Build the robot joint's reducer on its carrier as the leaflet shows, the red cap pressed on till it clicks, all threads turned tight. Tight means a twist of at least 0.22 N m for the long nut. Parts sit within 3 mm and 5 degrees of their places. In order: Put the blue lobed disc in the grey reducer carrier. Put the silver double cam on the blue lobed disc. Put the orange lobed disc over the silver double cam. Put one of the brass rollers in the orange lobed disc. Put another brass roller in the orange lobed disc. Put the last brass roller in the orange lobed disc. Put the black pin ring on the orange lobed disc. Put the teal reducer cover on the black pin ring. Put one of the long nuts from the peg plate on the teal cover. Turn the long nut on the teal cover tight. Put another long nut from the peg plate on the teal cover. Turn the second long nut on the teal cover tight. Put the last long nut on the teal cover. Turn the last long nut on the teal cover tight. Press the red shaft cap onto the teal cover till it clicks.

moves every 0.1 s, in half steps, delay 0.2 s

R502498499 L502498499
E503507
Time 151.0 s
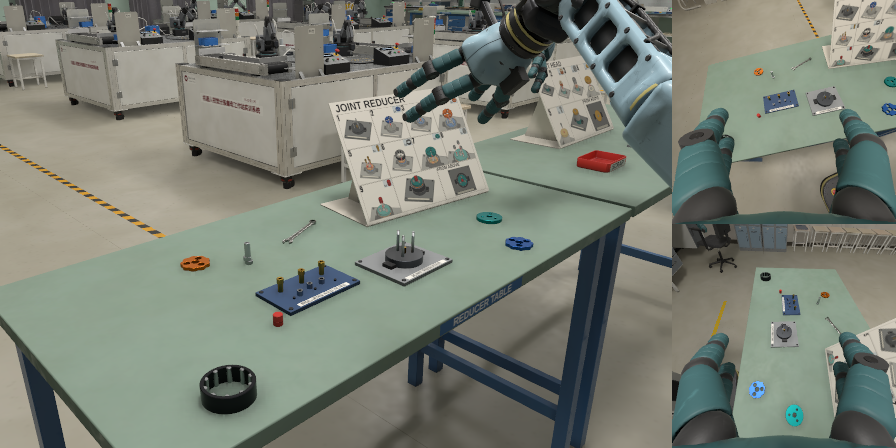C522 R585544563435555448435494575111t519434631i519566631m481566631r481434631e685549567 L535537450452566558583514554112t519566631i519434631m481434631r481566631e578538353

E510522
E516535
E516533
hold
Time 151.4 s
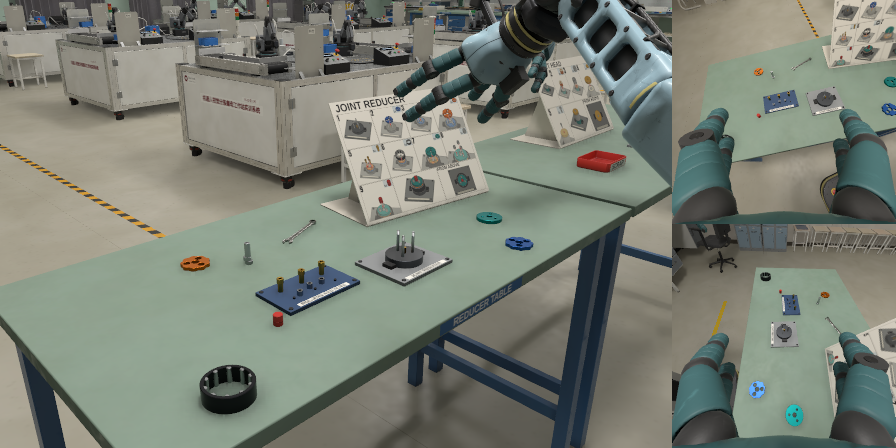C522 R585544563435555448435494575111t519434631i519566631m481566631r481434631e685549567 L535537450452566558583514554112t519566631i519434631m481434631r481566631e578537353

hold
hold
hold
hold
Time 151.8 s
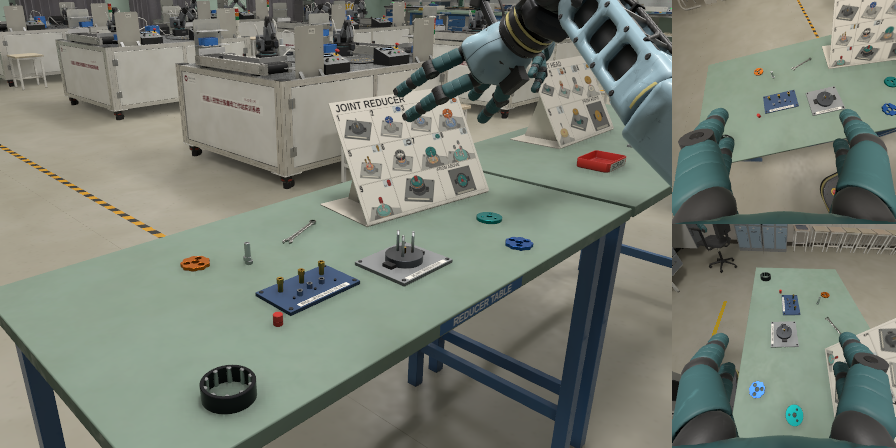C522 R585544563435555448435494575111t519434631i519566631m481566631r481434631e685549567 L535537450452566558583514554112t519566631i519434631m481434631r481566631e578537353

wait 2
L503500497e498510505
Le493528516
Le489546526
Le485558538
Le484566547
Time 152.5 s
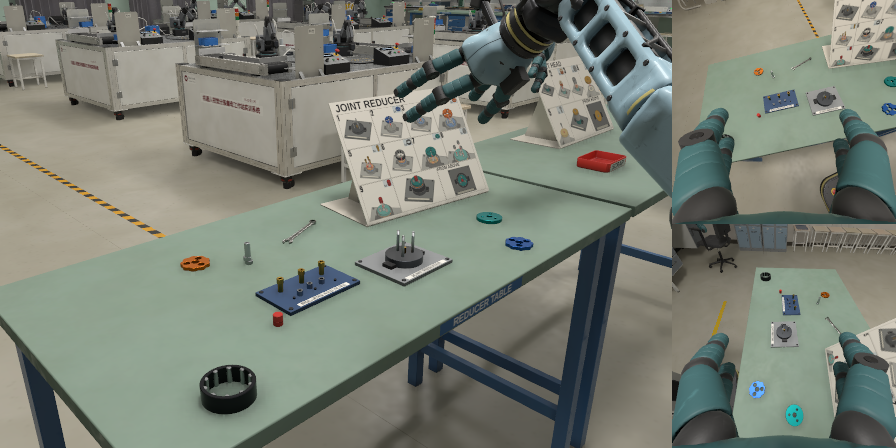C522 R585544563435555448435494575111t519434631i519566631m481566631r481434631e685549567 L535537450452566558583514554112t519566631i519434631m481434631r481566631e578539354

R510500494503500501500 L504498511501504502500t500489500i500511500m500511500r500489500e481550546
R529502482505498502500 L507492534500510504500t500488500i500512500m500512500r500488500e470508533
R554502468509496505500 L518488564497520510500t500489500i500511500m500511500r500489500e458466525
R579502454512494508500 L536488593496530512500t500489500i500511500m500511500r500489500e445448530
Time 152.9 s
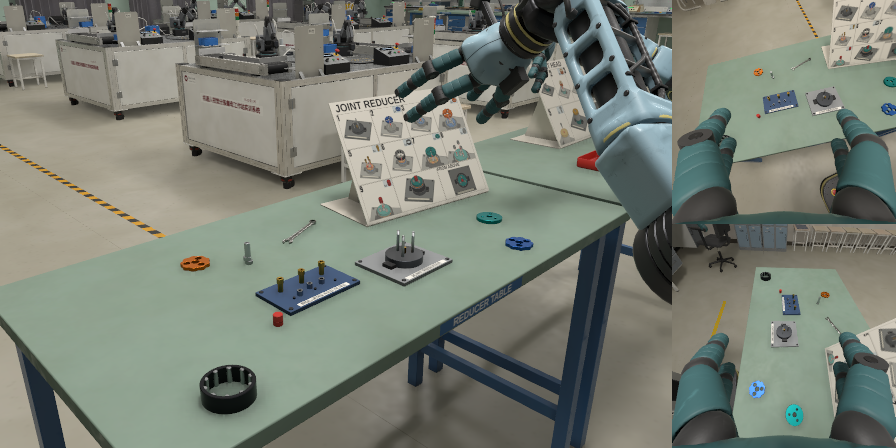C522 R586544563435555448435494575111t519434631i519566631m481566631r481434631e685549567 L535537451452566558584514553104t519560632i519439632m481439632r481561632e575549360

R593502446514494509500 L555494614495540515500t500489500i500511500m500511500r500489500e437468559
R596504443516494509500 L570506625493546516500t500489500i500511500m500511500r500489500
R583504448515494505500 L585520628493548516500t500491500i500511500m500511500r500489500
R564504460510496503500 L594534624491548514500t500496500i500504500m500504500r500496500
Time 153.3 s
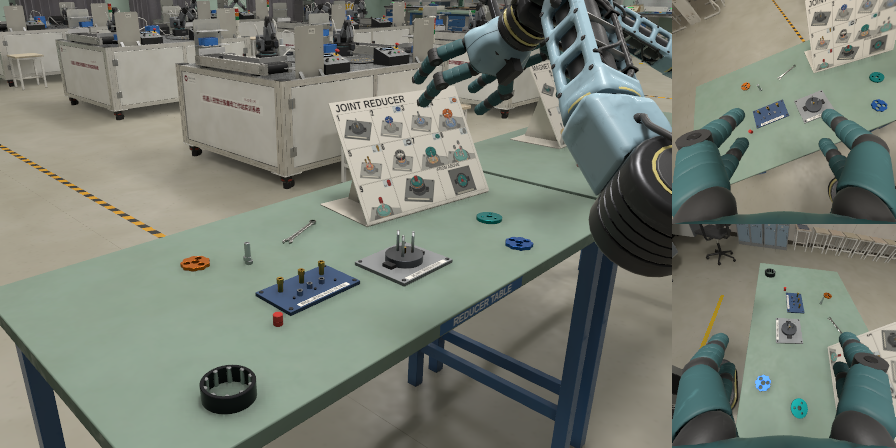C522 R596544557433556451434487574111t519434631i519566631m481566631r481434631e699548566 L539536464457565563589520540080t519547631i519451632m481451632r481549632e567544366

R543502472507498502500 L602550613487546511500t500497500i500504500m500504500r500496500
L608562600487544510500t500497499i500505499m500505499r500495499
R512500493 L614576582484542508500t500487498i500520497m500520497r500480497
R507500495 L618586566481542507500t500496500i500506500m500506500r500494500
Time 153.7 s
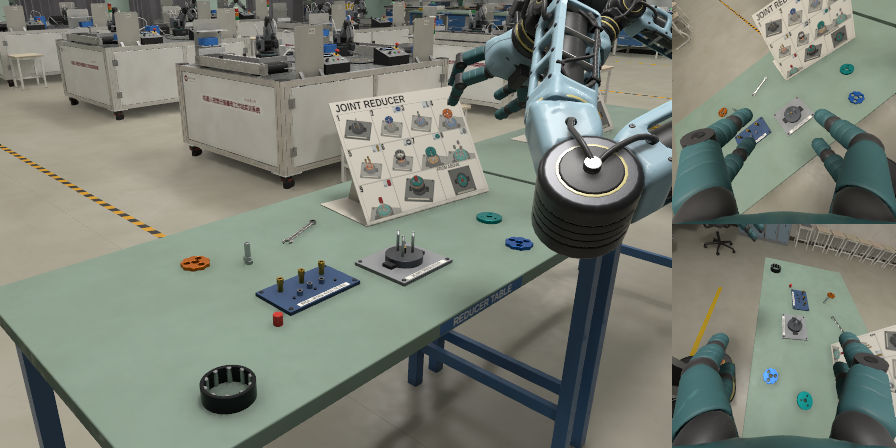C522 R608545550432557454433479572111t519434631i519566631m481566631r481434631e712547561 L554541485469566569595529514064t519539631i519459632m481459632r481541632e558548385

L620596548479540506500t500504500i500496500m500496500r500504500
L619604531477538507500t500507501i500491501
L614612518474536506500
L608620512472532505500
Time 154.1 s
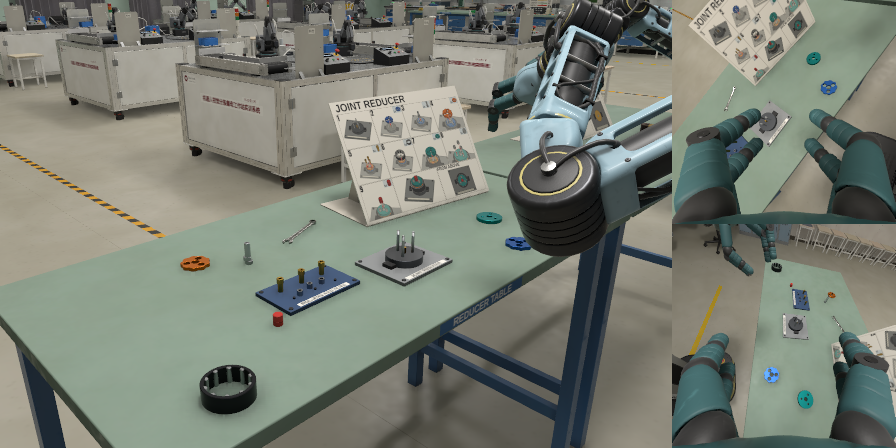C522 R609545550432558454433479571111t519434631i519566631m481566631r481434631e713548561 L575557498483573566593534486053t519536631i519466631m481466631r481534631e558554400

L596626510467528504500
L585634514465522503500e527532558
L574634514462518502500
L565626511463514499500
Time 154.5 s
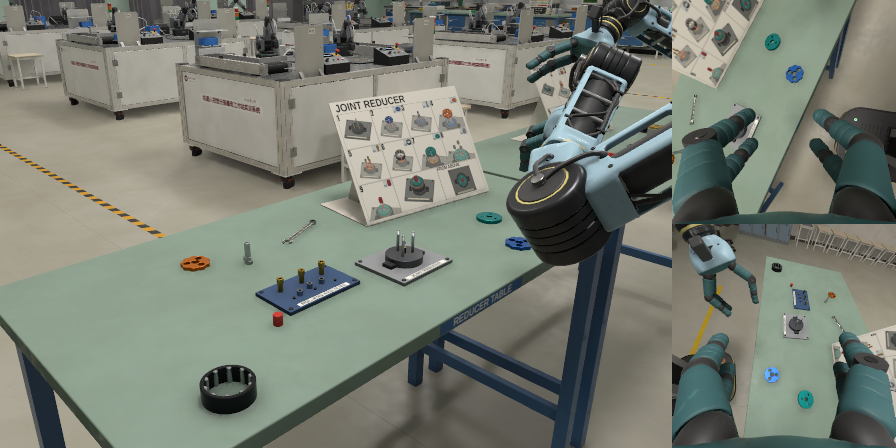C522 R609545550432558454433479571111t519434631i519566631m481566631r481434631e713548561 L592578501491583555587533464060t519538631i519462631m481462631r481538631e562561409

L552606506469510497500
L539582500476506499500
L525554499485504500500
L514530497
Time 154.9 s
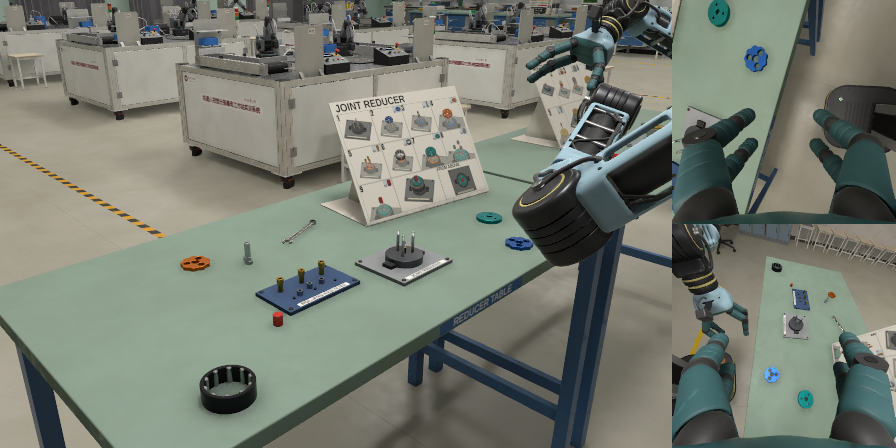C522 R609545550433558454433479571111t519434631i519566631m481566631r481434631e713548561 L602597503494592539584525452060t519538631i519462631m481462631r481538631e567566418

hold
hold
hold
hold
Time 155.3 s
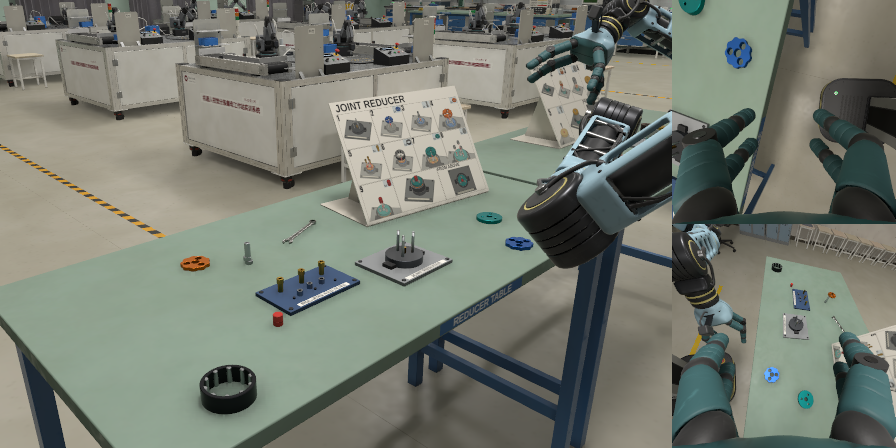C522 R609545550432557454433479571111t519434631i519566631m481566631r481434631e713548561 L605604503495594533583522449060t519538631i519462631m481462631r481538631e569568421

hold
R502498495
R502496493 L500498496
hold
L500498496
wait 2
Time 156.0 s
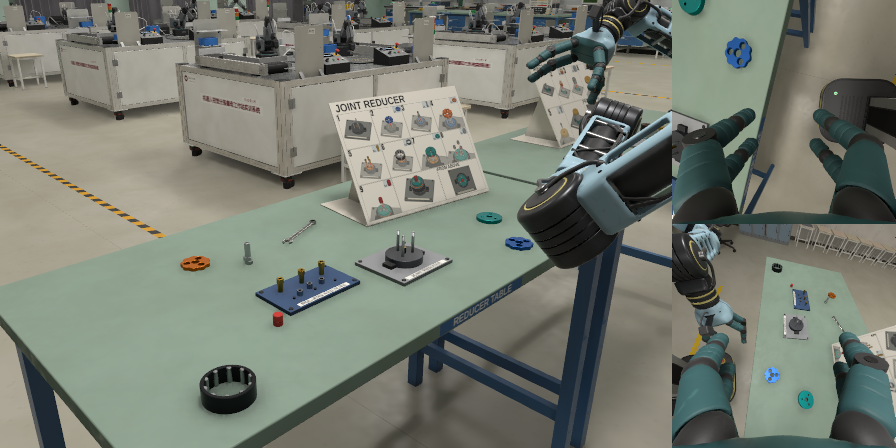C522 R609545549432557454433479571111t519434631i519566631m481566631r481434631e713548561 L605604503495594533583522449060t519538631i519462631m481462631r481538631e569568420

B502500498
B510498492
B522495483
B534491473
B542489466
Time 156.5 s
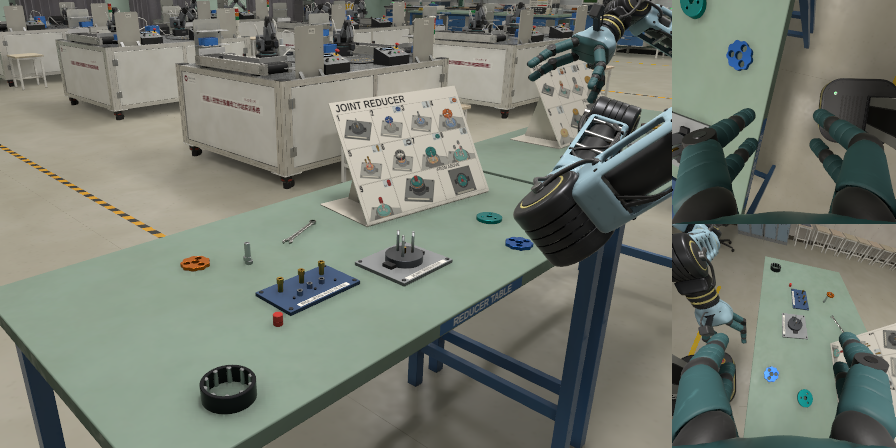C522 R610544551432557455434478572111t519434631i519566631m481566631r481434631e713548561 L605603505496594533582522448060t519538631i519462631m481462631r481538631e568568422

L496502506497500499500 B548487462
B549487461
B546488462
B540490468
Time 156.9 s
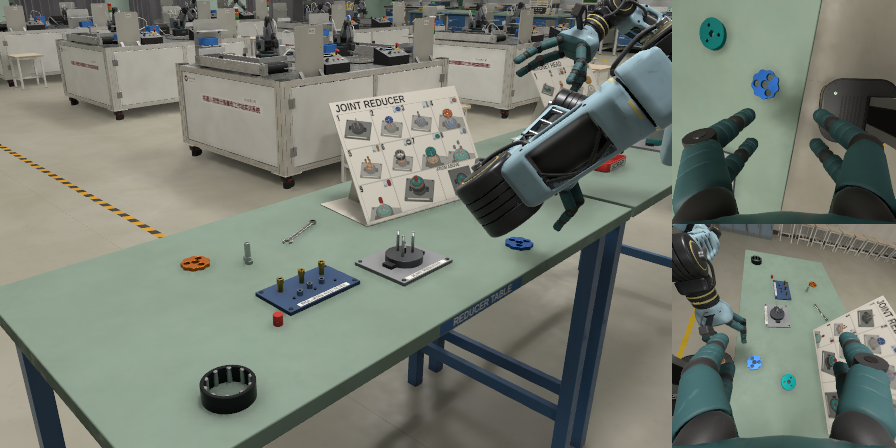C522 R607545572428558462442479579111t519434631i519566631m481566631r481434631e712548570 L598604527499594533577521440060t519538631i519462631m481462631r481538631e555568445

B531493476
B518496485
hold
R504496488
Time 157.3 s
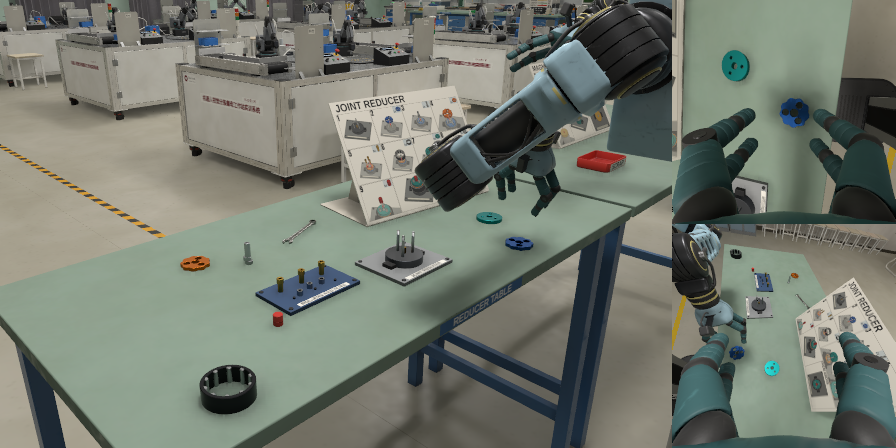C522 R608545589424557468449479584111t519434631i519566631m481566631r481434631e713548578 L595604545502595532571521433060t519538631i519462631m481462631r481538631e544568470

hold
hold
hold
hold
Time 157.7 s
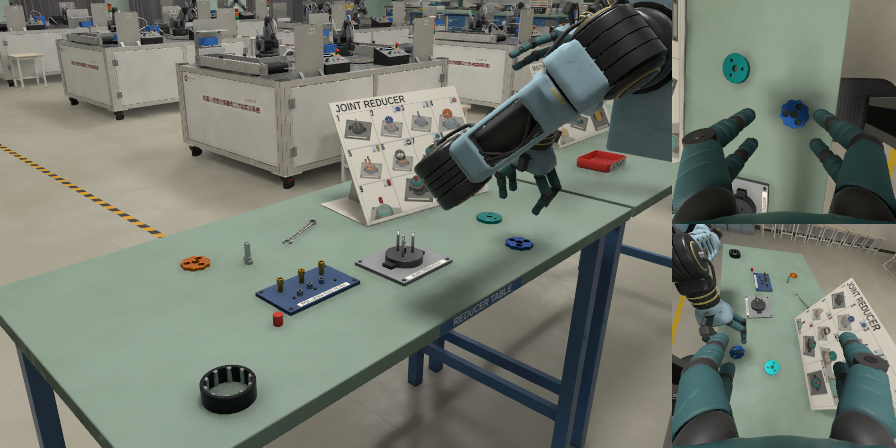C522 R609544588424557469450478584111t519434631i519566631m481566631r481434631e713548578 L595603544502594533571522433060t519538631i519462631m481462631r481538631e543568472

hold
hold
hold
hold
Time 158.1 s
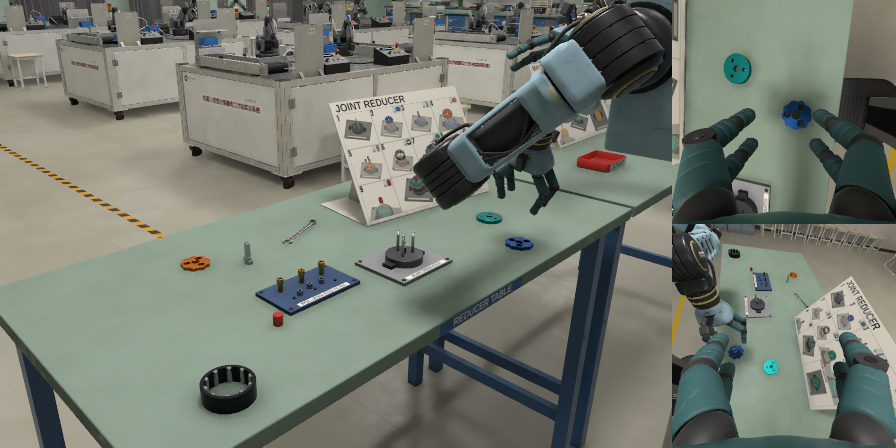C522 R608545589424557469450479584111t519434631i519566631m481566631r481434631e713548579 L595604545502595532571521433060t519538631i519462631m481462631r481538631e543568472

hold
L498516501487500502500
L497534502472500502500
L498550504456500503500
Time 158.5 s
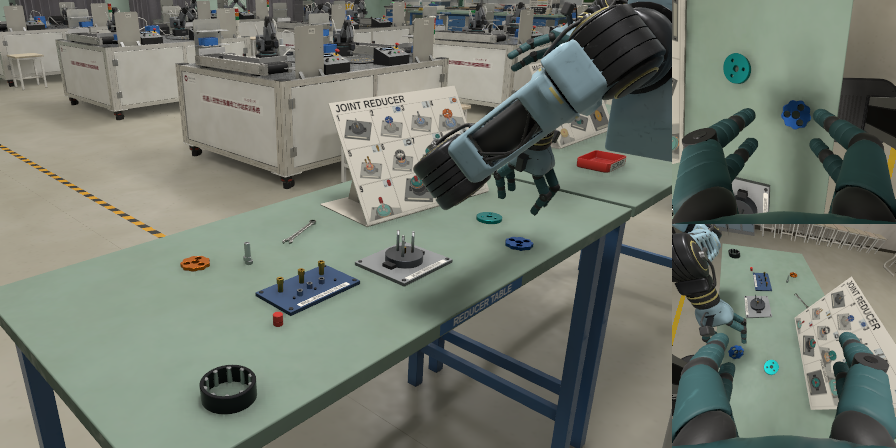C522 R609545589424557469450479584111t519434631i519566631m481566631r481434631e713548579 L595604545502595532571521433060t519538631i519462631m481462631r481538631e543568472

L498556504450500504500
L501554502457500504500
L502546499472500502500
L499530496
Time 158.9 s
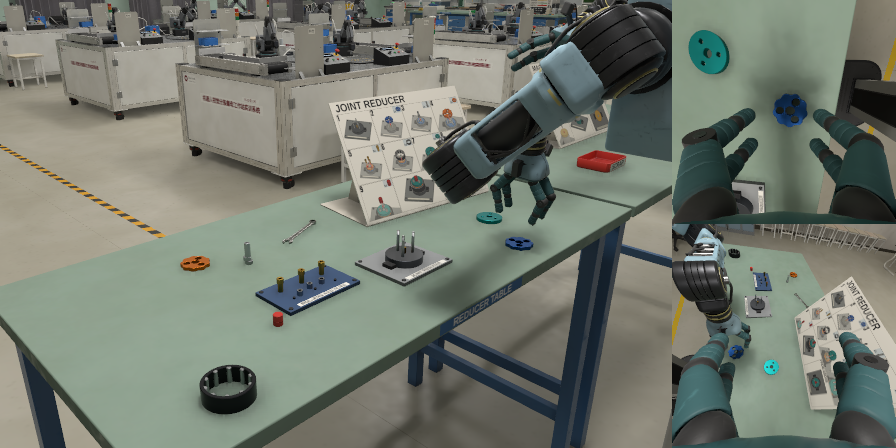C522 R609545589424558469450479584111t519434631i519566631m481566631r481434631e713548579 L594612545501600509571506429060t519538631i519462631m481462631r481538631e547568479

L499516496496500501500
hold
hold
hold
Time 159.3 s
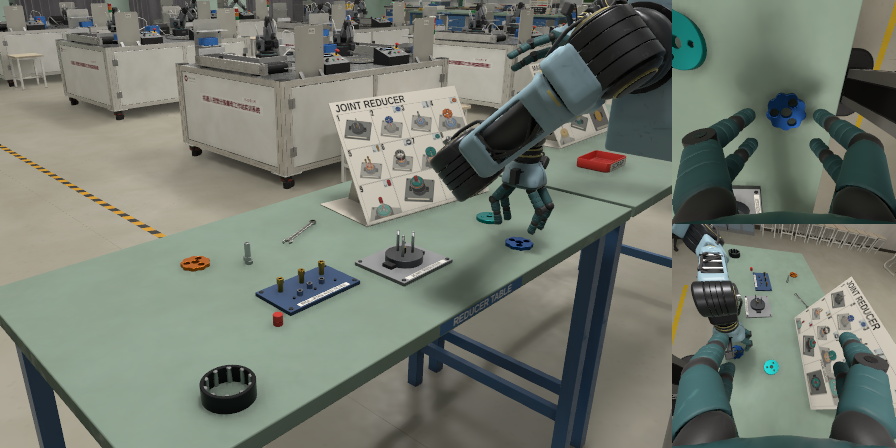C522 R609545589424557469450479584111t519434631i519566631m481566631r481434631e713548579 L595617545500600500571500429060t519538631i519462631m481462631r481538631e551568482

hold
hold
hold
L503510498
L506522498
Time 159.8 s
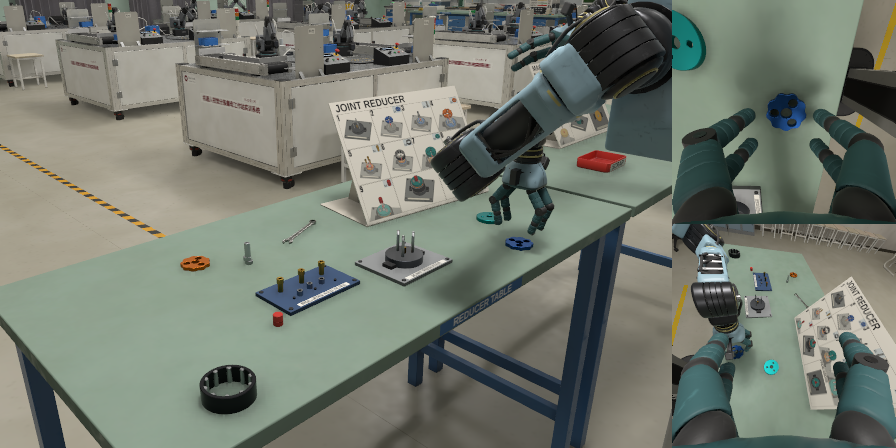C522 R609545589424557469450479584111t519434631i519566631m481566631r481434631e713548579 L595617545500600500571500429060t519538631i519462631m481462631r481538631e551568483

L506536498
L505542497502502499500
L503538498
L501530497
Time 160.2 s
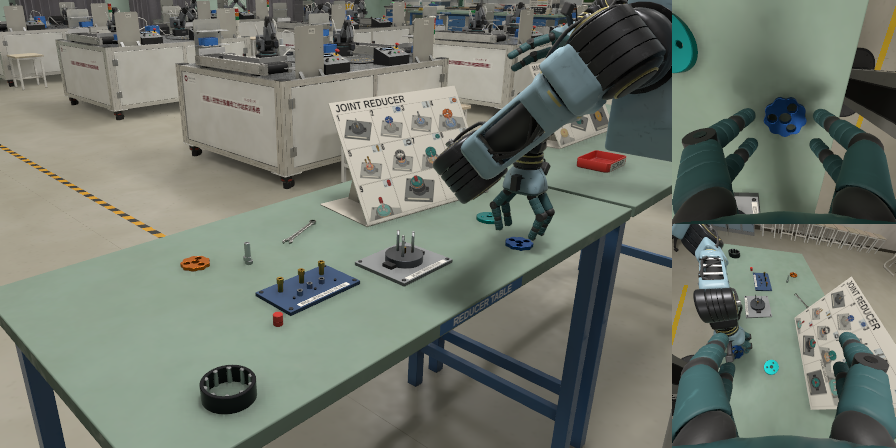C522 R609545589424557469450479584111t519434631i519566631m481566631r481434631e713548579 L595621545500600499571500429060t519538631i519462631m481462631r481538631e552569482

L501518497
hold
hold
hold
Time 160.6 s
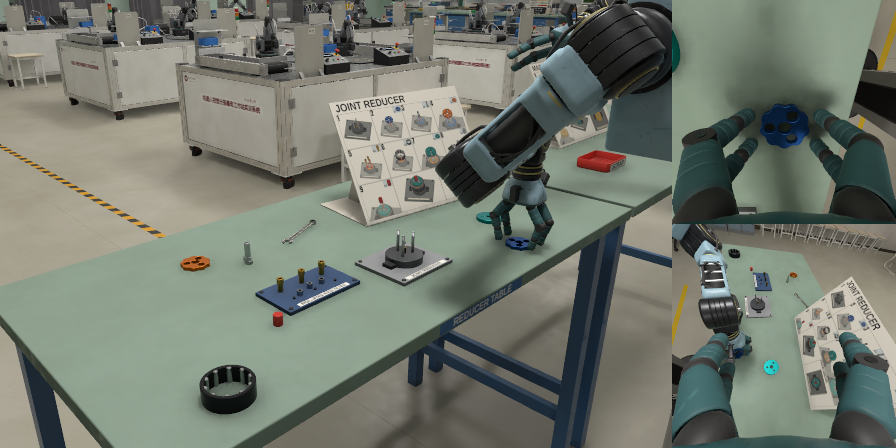C522 R609545589424557469450479584111t519434631i519566631m481566631r481434631e713548579 L596626545500600500570500429060t519538631i519462631m481462631r481538631e553571481

L501502497t500495500i500505500m500505500r500495500
L501504497501498502500
Lt500495500i500505500m500505500r500495500
Lt500495500i500505500m500505500r500495500
L499500496500500500500t500495500i500505500m500505500r500495500
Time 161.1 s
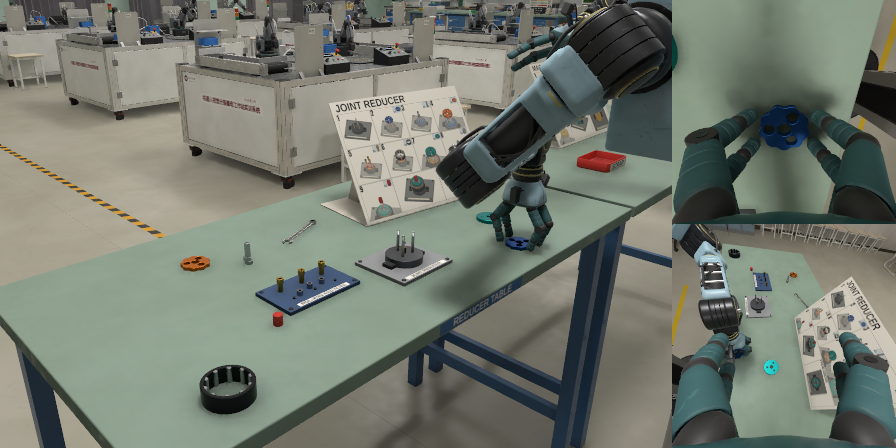C522 R609545589424557469450479584111t519434631i519566631m481566631r481434631e713548579 L596627545500600500570500429052t519534631i519466631m481466631r481534631e553571481

Lt500495500i500505500m500505500r500495500
Lt500494500i500505500m500505500r500495500
L499498498t500500499i500501499m500505500r500495500
Lt500497499i500505499m500504500r500497500
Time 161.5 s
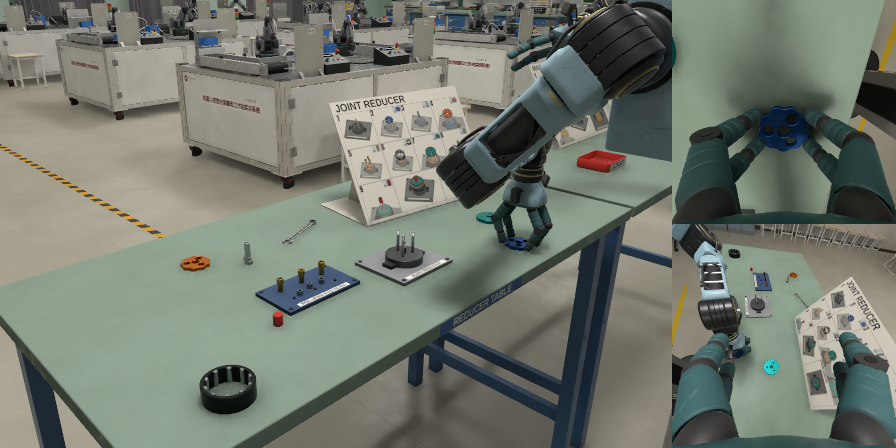C522 R609545589424557469450479584111t519434631i519566631m481566631r481434631e713548579 L596627545500600500571500429043t519529631i519470631m481470631r481530631e553571481

Lt500490497i500515496m500513497r500488497
Lt500484496i500523493m500522493r500478493
Lt500489497i500516496m500518495r500482495
Lt500496499i500507498m500509498r500491498
Lt499496499i500509497m500510497r500489497
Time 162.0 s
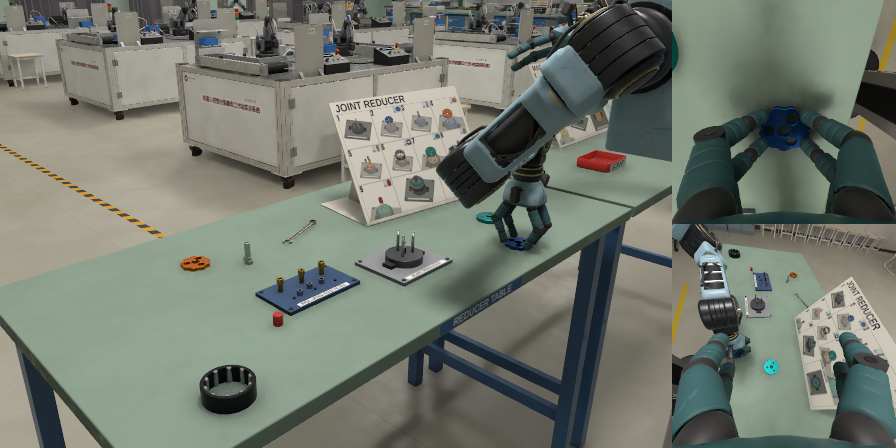C522 R609545589424557469450479584111t519434631i519566631m481566631r481434631e713548579 L596627545500600500570500429028t519522629i519478630m481476630r481524630e553571481

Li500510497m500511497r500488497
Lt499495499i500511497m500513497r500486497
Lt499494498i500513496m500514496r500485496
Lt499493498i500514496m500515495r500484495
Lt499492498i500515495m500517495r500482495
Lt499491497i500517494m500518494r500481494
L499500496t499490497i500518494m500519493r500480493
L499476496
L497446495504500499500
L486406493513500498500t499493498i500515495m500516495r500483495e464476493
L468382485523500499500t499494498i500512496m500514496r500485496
